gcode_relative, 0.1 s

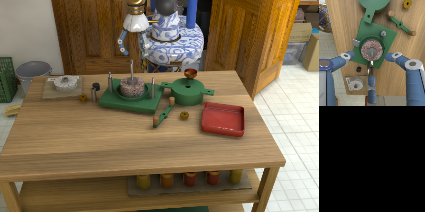R 506 -156 216, 0 1 -100, 88 -47 -1, 71, tips 0 -50 147, 35 20 147, -35 20 147. Base. Camera 1601 -176 761, -80 8 -59, 8 100 2

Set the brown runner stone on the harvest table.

G91 G1 X0.9 Y-5.8 Z-3.0 A0.0 B0.0 C0.0 S59.7
M100 (thumb) 0.0 4.7 0.0
M100 (index) -1.1 -1.2 0.0
M100 (middle) 1.7 -0.5 0.0
